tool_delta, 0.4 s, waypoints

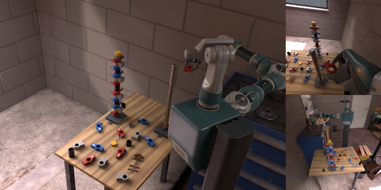R 308 815 1480, -39 87 -31, -63 -1 78, 18, tips 16 23 124, 17 67 125, 7 45 63, -10 42 56, -22 41 51. Base. Camera 1248, 4 57 82, 100 -6 0

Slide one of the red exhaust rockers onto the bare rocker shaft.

R557539464513500478485t502523494i502478493m500500500r500500500l501500500 B500500500
